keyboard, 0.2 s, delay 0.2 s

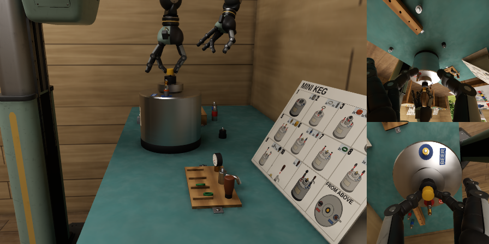R -46 103 1060, -1 100 -1, -100 -1 10, 20, tips 0 -19 145, 23 79 145, 0 18 146, -23 84 143. L 157 43 1301, -26 91 -32, 76 0 -65, 38, tips 0 29 145, 23 -102 129, 0 -27 147, -23 -103 129. Base. Camera 388, 0 28 96, 100 0 0

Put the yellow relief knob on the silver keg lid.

R> d1 f2 e11 x15
